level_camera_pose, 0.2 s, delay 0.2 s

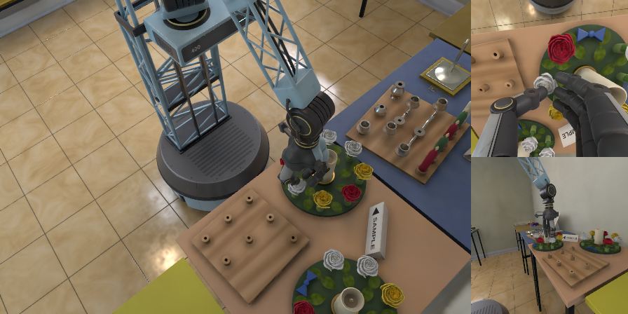R 107 910 497, -2 100 -2, 87 2 50, 11, tips 0 -15 172, 30 18 178, 0 19 178, -30 18 178. Camera 1825, -7 84 53, 100 9 0
R527728374498600498587502550011t500500500i500500500m500500500r500500500

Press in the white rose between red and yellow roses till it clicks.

R528727376500600500586500550022t500488507m500500501
